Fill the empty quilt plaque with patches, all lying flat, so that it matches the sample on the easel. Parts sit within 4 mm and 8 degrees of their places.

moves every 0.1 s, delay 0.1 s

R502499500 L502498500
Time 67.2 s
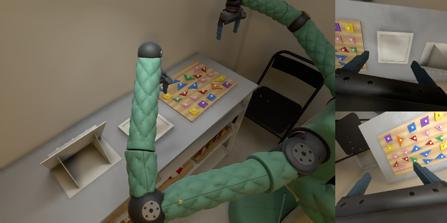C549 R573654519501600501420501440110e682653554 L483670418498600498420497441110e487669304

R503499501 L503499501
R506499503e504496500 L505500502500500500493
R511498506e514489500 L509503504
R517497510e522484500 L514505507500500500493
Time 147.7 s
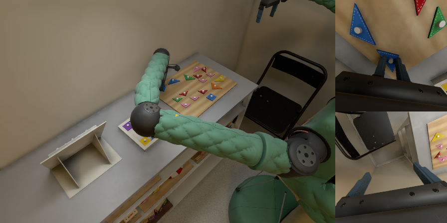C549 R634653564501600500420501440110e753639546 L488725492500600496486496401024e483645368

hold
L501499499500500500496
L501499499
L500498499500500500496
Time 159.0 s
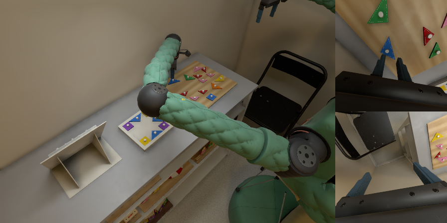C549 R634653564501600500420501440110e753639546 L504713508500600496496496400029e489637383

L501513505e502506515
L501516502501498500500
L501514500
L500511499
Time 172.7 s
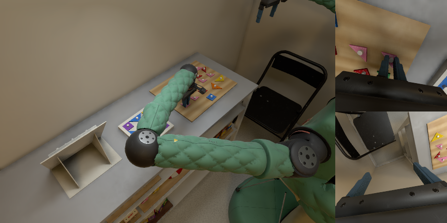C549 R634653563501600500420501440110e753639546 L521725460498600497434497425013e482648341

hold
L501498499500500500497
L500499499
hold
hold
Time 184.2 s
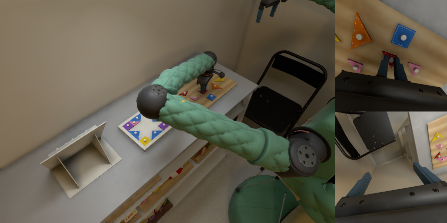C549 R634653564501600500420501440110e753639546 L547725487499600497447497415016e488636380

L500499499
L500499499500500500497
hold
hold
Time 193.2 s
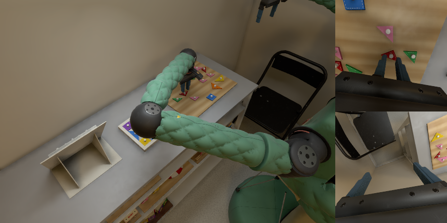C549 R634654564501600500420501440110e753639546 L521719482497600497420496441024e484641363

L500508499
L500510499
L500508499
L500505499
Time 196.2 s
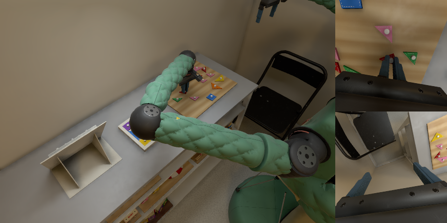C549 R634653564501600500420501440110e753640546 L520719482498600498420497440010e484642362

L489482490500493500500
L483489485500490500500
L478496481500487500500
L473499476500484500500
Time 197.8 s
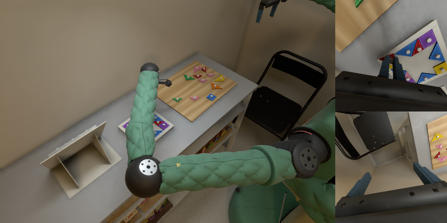C549 R634653563502600501420502440110e753639546 L476713445501600497498497400010e485651320

L478499481499487501500e501506491
L483504485500490501500e500506494
L487506489500492501500
L493511493500495500500
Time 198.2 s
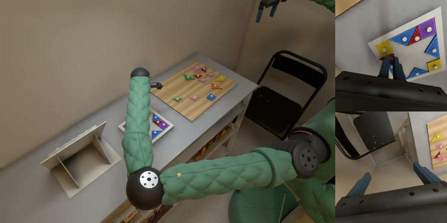C549 R634653563502600501420502440110e753639546 L467715438501600497516497401010e486655313

L497513496500497500500
L499511499
L501507500
L502503500e498504506
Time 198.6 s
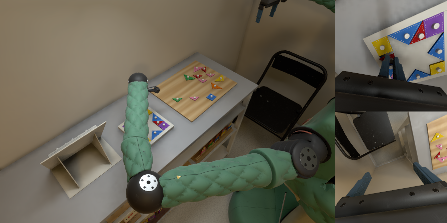C549 R634653563502600501420502440110e753639546 L465720437502600497520497402010e486658312

hold
L501498499
hold
hold
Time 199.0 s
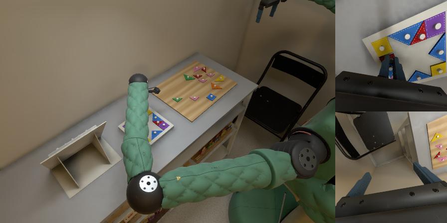C549 R634653563502600501420502440110e752640546 L465721436501600497520497402010e486659311

hold
L502498500
L502498501
hold
L502497500
hold
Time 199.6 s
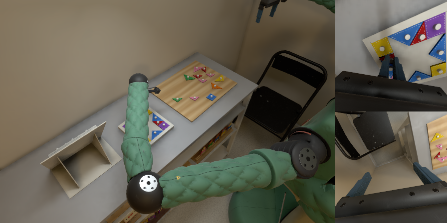C549 R634653563502600501420502440110e752640546 L466721437501600497520497402010e486659312

hold
L501500499
L502501499
L502502499
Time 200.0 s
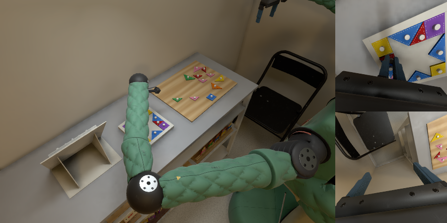C549 R634653563502600501420502440110e752640546 L466721437501600497520497402010e486659312

L502502499
L501502499
L501501500
L501500500
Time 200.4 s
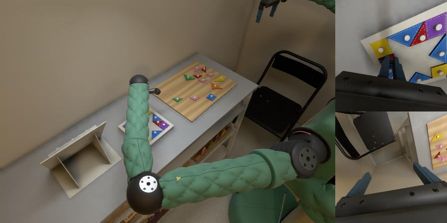C549 R634653563502600501420502440110e752640546 L466722436501600497520497402010e486660311

hold
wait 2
L501498500
L501499501
hold
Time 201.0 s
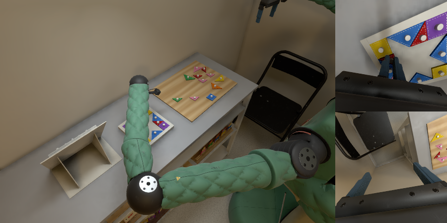C549 R634653563502600501420502440110e752640546 L466723436501600497520497402010e486660311

L500498501
L500498501
hold
hold
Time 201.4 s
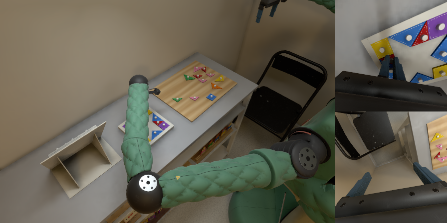C549 R634653563502600501420502440110e752640546 L466723437501600497520497402010e486659312

L502498500500500500509
hold
hold
hold
hold
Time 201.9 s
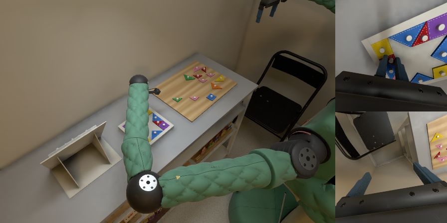C549 R634653563502600501420502440110e752640546 L466723437502600497520497402019e486659312

hold
L501493500
L501488500
L504481501
L507478502500501501500
L515478506500502501500
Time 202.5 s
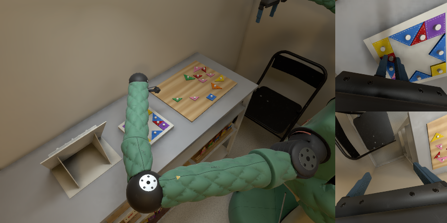C549 R634653563502600501420502440110e752640546 L466719437502600497520497402019e486659312

L522484511500503500500e498487515
L532491516500504500500e497486520
L540496520500505500504e496487524
L546498523500505500500e495487529
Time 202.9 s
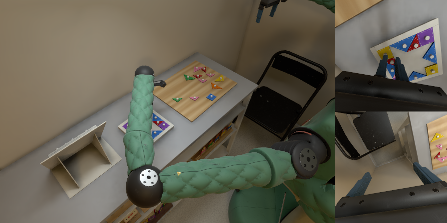C549 R634653563502600501420502440110e753640546 L474713442501600497516497401019e486655315

L549498524500506500500e495486532
L551499525500506500500e496485535
L551499525500506500500e497485537
L549498525500506499500e498486538
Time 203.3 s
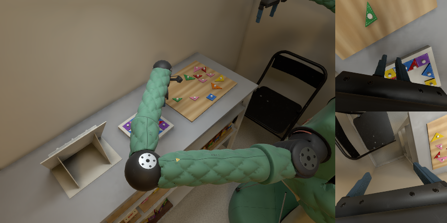C549 R634653563502600501420502440110e753639546 L494713452500600497508497400023e484649326

L549498525500506499500e498485540
L549498524501506500500e499485542
L549497523501506500500e501485543
L547498522500506499500e502488542
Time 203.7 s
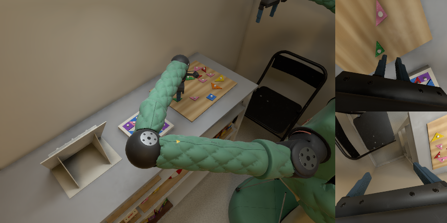C549 R634653563502600500420502440110e753639546 L514713462500600496499496400023e484643340

L542500521500505499500e503490542
L532504517500504500500e502494535
L524509512501503500500e501498529
L515514506
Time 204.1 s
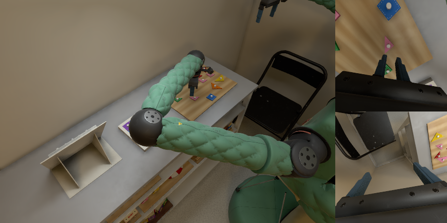C549 R634653564501600500420501440110e752640546 L531714471500600496492496400023e485638355

L508515503
L503513500
L501510499
L500510499
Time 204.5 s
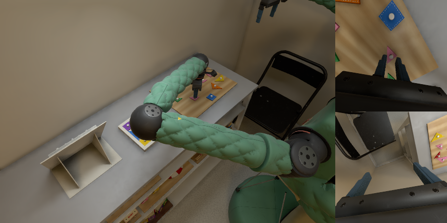C549 R634653564501600500420501440110e753639546 L535720473500600497491497400023e485639360

L500510499
L500507499
L500505498
hold
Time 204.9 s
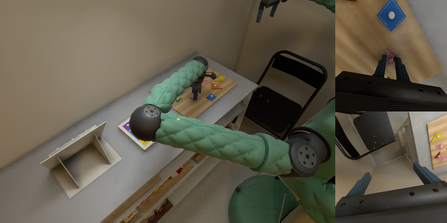C549 R634653564501600500420501440110e753639546 L535724473500600497491497400023e484641361

hold
L500498499500500500496
hold
hold
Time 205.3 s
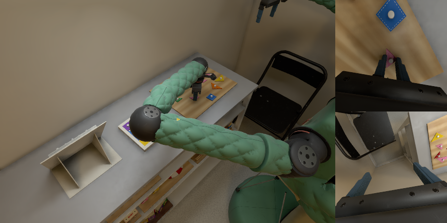C549 R634653563501600500420501440110e753639546 L535725473500600497491497400023e484641360

L500499499500500500496
hold
L500499499500500500496
hold
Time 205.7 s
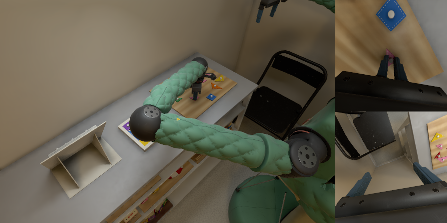C549 R634653564501600500420501440110e753639546 L535725473500600497491497400015e484641360

L500499499500500500497
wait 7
L499499499
hold
hold
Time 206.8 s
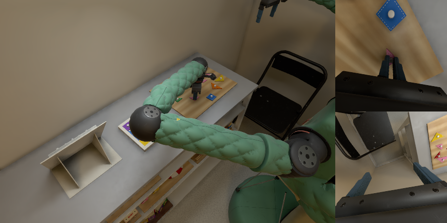C549 R634653564501600500420501440110e753639546 L535725473500600497491497401011e484641360

hold
L501494498
L501487498e502495503
L499479498500501500500e503492501
L498475498500502500500e503492499
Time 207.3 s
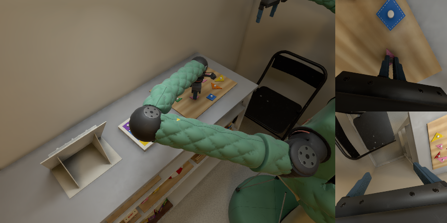C549 R634654564501600500420501440110e753639546 L534723473500600497491497401011e484640360

L496477497500503500500
L494482496500504500500
L491490494500507500500
L489496492500509500500
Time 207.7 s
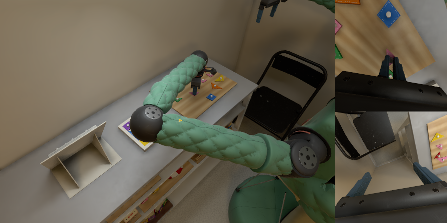C549 R634653564501600500420501440110e753640546 L533714472500600497486497401011e485638357

L486499490500511500500
L484499489500513500500
L481499487500515500500e497509486
L479499486500517500500e498509485
